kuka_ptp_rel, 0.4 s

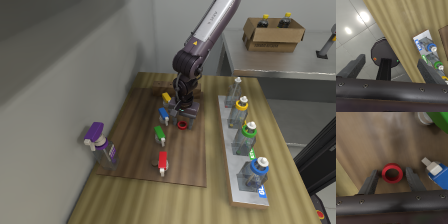R joints 56 77 -102 73 -44 5 -111, 341 -560 22, -1 0 -100, 35 -94 0, 57. L joints 146 -8 -135 99 -28 48 -159, 441 -51 385, 0 0 -100, 0 -100 0, 110. Torso joints 921. Base. Camera 723 -284 562, -52 -49 -70, -67 74 -2

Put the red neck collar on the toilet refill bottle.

R: GRIP(37.1)
